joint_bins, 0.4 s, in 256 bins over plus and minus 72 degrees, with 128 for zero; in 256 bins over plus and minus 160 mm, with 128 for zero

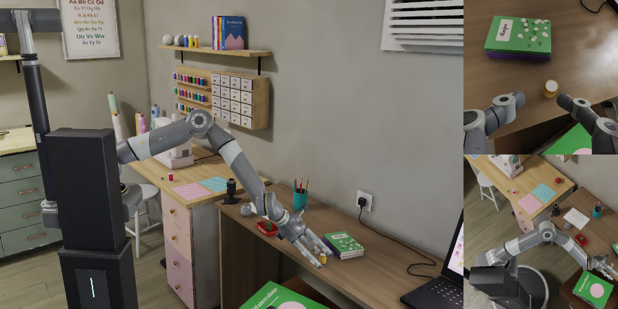R joints 67 64 -35 87 107 42 -32, 106 -787 78, 23 -65 -72, -93 -36 3, 45, tips 0 -35 175, 30 125 157, 0 33 178, -30 125 157. Torso joints 776. Base. Camera -1233 -630 902, 94 11 -32, 11 -99 -1

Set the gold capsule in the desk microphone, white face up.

132 130 128 123 125 129 131 76 128 128 128 128 128 128 128 128 128 128 128 128 128 128 128 128
